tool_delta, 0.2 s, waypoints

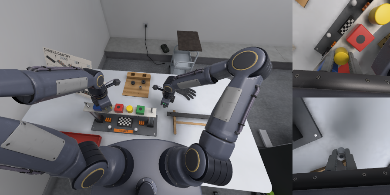R 129 704 382, 0 100 0, 39 0 92, 18. L -203 553 289, 0 100 0, 50 0 -87, 32. Base. Head 0 58. Camera 788, 0 85 53, 100 0 0

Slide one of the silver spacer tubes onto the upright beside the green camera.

R500500500500500500490 L500500506500500500488 B500500500 E500499
